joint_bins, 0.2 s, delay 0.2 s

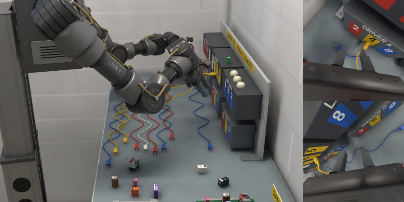R joints 37 -5 -37 84 -52 -85 126, 595 34 174, 53 11 -84, -46 -80 -39, 37. L joints 29 11 23 66 -12 -62 -1, 678 491 85, 56 13 -82, 22 -98 0, 37. Torso joints 931. Base. Camera 107 -1428 813, 17 90 -41, 98 -19 -2

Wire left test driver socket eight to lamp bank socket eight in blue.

128 133 116 120 140 115 140 86 127 129 116 125 150 132 136 86 128 128 128 128
